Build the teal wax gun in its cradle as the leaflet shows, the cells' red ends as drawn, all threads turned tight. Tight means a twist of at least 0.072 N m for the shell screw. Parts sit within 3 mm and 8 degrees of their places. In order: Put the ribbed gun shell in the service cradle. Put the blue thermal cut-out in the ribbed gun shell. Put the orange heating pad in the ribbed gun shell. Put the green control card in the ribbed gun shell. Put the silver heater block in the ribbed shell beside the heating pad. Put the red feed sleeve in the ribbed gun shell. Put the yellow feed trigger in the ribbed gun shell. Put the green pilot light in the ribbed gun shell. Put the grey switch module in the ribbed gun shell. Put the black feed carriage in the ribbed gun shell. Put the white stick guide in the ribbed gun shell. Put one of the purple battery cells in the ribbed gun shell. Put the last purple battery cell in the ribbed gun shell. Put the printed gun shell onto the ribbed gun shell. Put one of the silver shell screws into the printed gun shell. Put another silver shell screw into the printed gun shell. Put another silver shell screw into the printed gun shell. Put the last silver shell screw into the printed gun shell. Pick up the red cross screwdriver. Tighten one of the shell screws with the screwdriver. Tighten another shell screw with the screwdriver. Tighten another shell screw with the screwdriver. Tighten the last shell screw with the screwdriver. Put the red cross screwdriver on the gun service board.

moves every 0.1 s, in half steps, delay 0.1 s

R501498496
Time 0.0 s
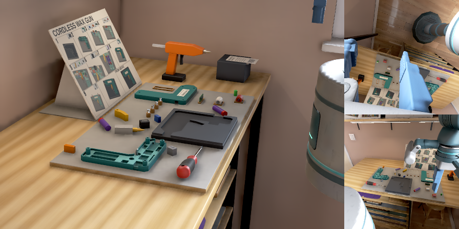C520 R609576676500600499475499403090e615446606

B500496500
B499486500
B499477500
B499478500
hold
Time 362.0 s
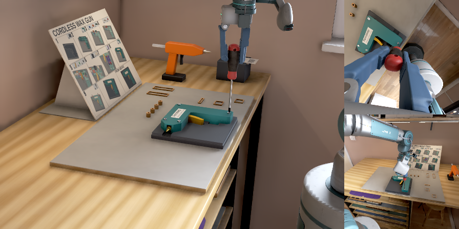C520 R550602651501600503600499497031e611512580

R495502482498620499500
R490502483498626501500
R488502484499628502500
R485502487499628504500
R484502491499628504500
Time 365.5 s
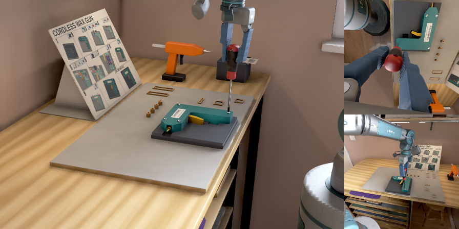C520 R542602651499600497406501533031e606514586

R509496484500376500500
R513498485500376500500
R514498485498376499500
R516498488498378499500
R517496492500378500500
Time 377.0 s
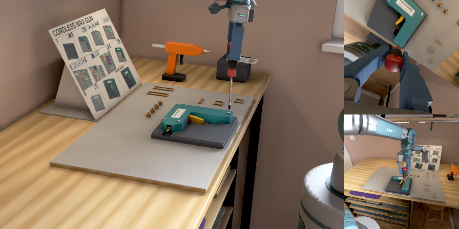C520 R544599654498600499473501596031e607513585

R489492487500384500500
R494494484499384502500
R495494482499384502500
R497494481499384502500
R500494479500384500500
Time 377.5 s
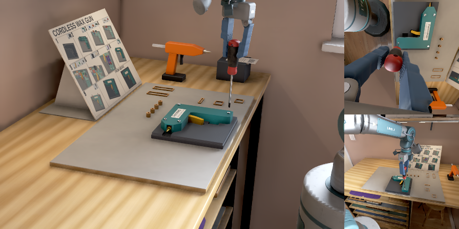C520 R542599652500600497407501537031e606514585

R505496481500384500500
R507496481500384500500
R511496484499384502500
R513496485500384500500
R516496488500384500500
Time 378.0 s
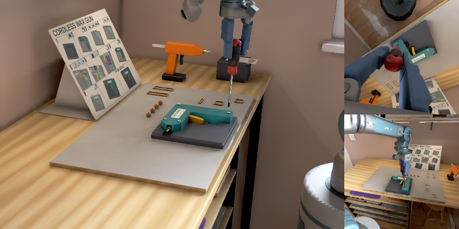C520 R543598648502600497420500440031e608513583

R515496490501382498500
R518498495500382500500
R518498497500384500500
R518498501501384498500
R516498502501384498500
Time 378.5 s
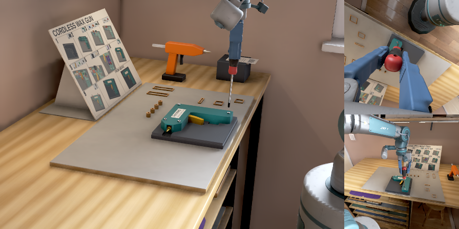C520 R547598646503600500510499400031e611512580

R515498506501384498500
R512496508500386500500
R510496509500394500500
R506498510502404501500
R504498509502416499500
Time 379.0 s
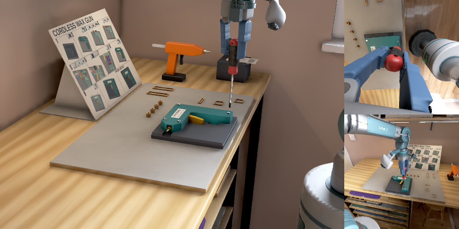C520 R550598649502600502588499453031e612512579

R502498507502430499500
R501498504500446500500
R501500502500460500500
R502498501502478501500
R502498499502492501500
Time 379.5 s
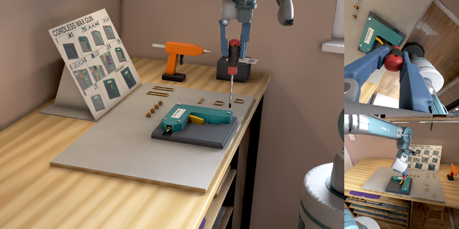C520 R550599651501600503600499502031e612512580

hold
hold
hold
R501496496499498502500
hold
R502496499500500500500
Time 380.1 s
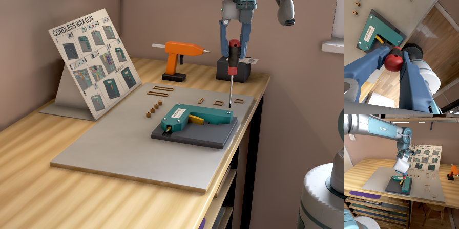C520 R550599650500600503600500505031e612512580

R502498499
hold
hold
R501508496492522500500
R499518496485544500500
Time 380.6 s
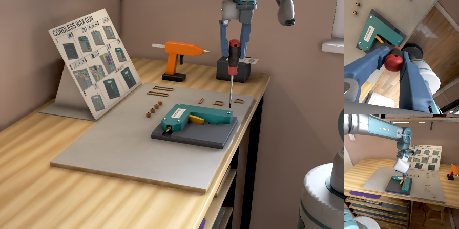C520 R550599650501600501600499499031e611512580

R499520496487556501500
R498510493495558503500
R501504490499558502500
R498502491500552500500
R500504494500534500500
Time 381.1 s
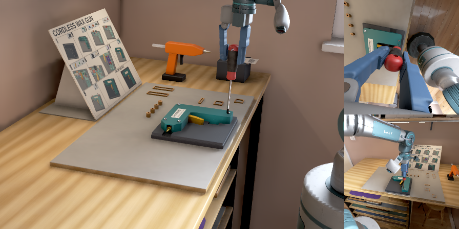C520 R549603649499600496588499452031e610513582

hold
hold
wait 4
R501498498
R501500498
hold
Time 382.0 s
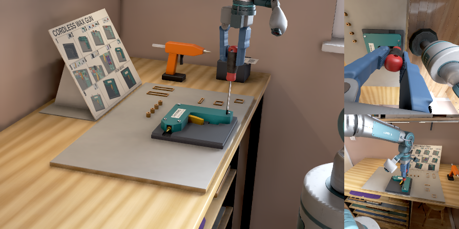C520 R549604649499600496585499447031e610513582

R503500497
hold
hold
hold
R501500498498500499500
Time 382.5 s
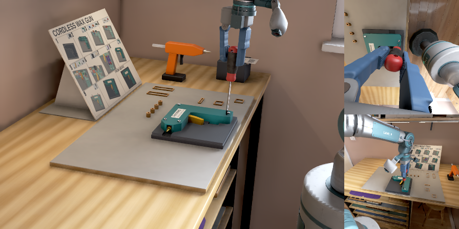C520 R549604649498600496585500447031e610513582

R501502498
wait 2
R501498496
R503492497
R503484497
R503478497500496500500
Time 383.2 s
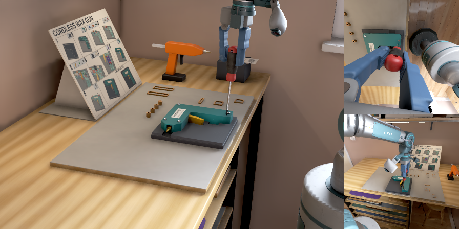C520 R549603649499600495585499447031e610513582

R504476499504470501500
R505478504508442500500
R505482505511432499500
R503490505511438499500
R501498502509450498500
